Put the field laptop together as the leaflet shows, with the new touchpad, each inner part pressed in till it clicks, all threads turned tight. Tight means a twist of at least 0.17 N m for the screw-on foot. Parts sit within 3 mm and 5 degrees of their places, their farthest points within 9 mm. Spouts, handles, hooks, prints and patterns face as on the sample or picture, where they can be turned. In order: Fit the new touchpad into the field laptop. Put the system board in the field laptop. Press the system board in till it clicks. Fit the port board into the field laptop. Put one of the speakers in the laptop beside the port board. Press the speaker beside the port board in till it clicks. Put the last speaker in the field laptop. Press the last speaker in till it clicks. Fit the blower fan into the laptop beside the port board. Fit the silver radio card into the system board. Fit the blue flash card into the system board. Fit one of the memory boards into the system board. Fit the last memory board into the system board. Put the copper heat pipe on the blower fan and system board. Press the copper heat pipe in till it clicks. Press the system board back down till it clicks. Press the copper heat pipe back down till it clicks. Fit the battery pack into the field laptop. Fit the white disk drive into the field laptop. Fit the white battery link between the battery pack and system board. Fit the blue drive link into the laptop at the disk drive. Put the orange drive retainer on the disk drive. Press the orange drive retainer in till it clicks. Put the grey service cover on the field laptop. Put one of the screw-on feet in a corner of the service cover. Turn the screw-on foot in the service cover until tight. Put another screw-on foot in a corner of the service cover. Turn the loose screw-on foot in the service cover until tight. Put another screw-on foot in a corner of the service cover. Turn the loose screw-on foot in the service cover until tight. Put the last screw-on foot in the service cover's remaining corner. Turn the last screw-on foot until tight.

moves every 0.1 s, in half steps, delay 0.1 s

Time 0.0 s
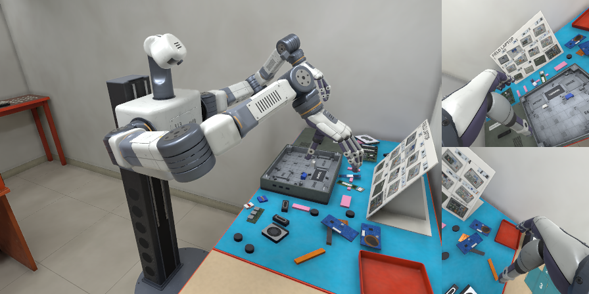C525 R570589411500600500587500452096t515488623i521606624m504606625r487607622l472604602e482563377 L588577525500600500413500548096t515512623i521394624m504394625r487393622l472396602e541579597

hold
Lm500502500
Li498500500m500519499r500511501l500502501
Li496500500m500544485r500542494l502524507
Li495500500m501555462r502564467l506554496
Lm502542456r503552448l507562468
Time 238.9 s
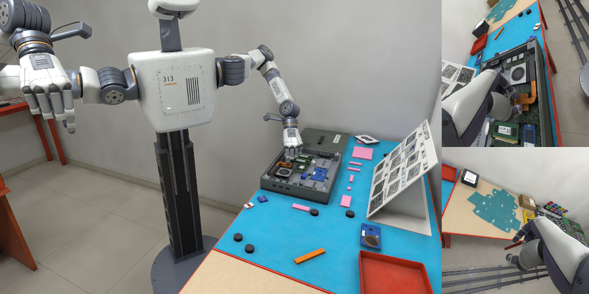C525 R424546381500600500558500418015t515525625i515568625m506543574r490541566l478539560e341530434 L568645521500600500507500600004t514468624i516441624m506456571r490460563l479461557e549547605

Lt501500501i500497501m500500502r500500502
Lt501501501r500500502l500500502
Lm500500502
L500496500t501494500i500504500r500500501
L500488500
L511482504500498500500i500505500
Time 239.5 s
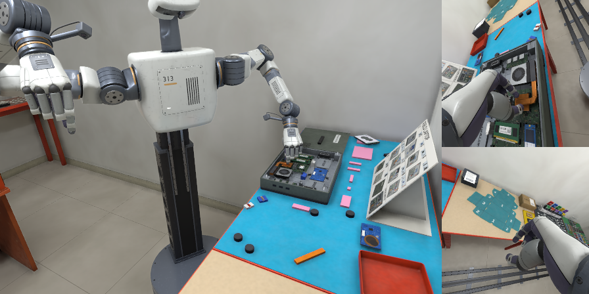C525 R424546381500600500558500418015t515525625i515568625m506543574r490541566l478539560e341530434 L568645520500600500507500600005t515468625i516439625m506456574r490460566l479461559e549547605

L530482513499494498500t500495499i500505499
L549488522500492500500t501484494i502516494m500500498r500500498l500500498
L562494527500490500500t500494498i501506498m500501500r500500499l501500500
L562500527500492500500t501487495i502512495m500500497r500500498l500500498
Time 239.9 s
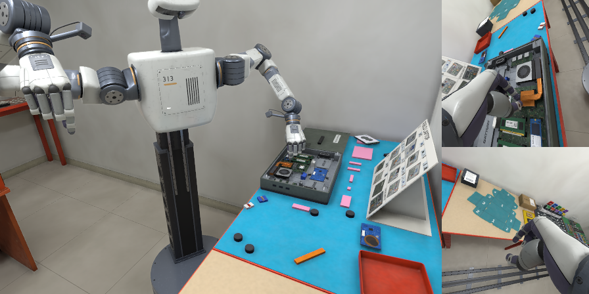C525 R424546381500600500558500418015t515525625i515568625m506543574r490541566l478539560e341530434 L572641523500600500504500600000t515459623i517447624m506456574r490460565l479461559e546546606

L562504527500492500500t501495498i501505498m500500497r500500497l501499497
L546510521500494500500t500504501i499496501m500500501r500500502l500500501
L527518512t500501500i500499500m500500502r500500501l500500501
L509524505m500500499r500499500l500500501
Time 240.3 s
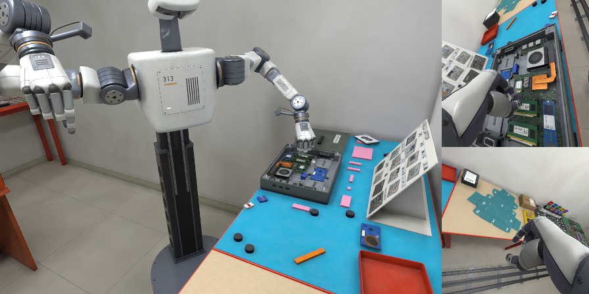C525 R424546381500600500558500418015t515525625i515568625m506543574r490541566l478539560e341530434 L584642528500600500499500600000t515459623i517447624m506456571r490460563l479460557e545550607

L501524502t501492497i502508497r500500497l500499498
L499520498t502483493i503516493m500500497r500500497
L499518498t503476489i504523489m500500497r500500497l501499498
L500512500t502485494i502514494m500500497r500500497l501499498
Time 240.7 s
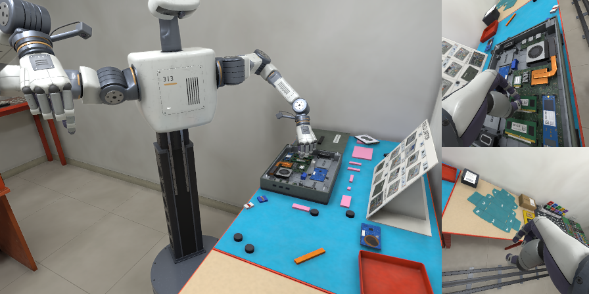C525 R424546381500600500558500418015t515525625i515568625m506543574r490541566l478539560e341530434 L585646528500600500498500600000t515458623i518448624m507456570r490459562l478460557e546553606

Lt501494498i500505498m500500497l501499498
Lt500507501i499494502m500500506r500500502l500501502
Li499494502m500500506
L500504500t501501500i500498500r500500505l500502504
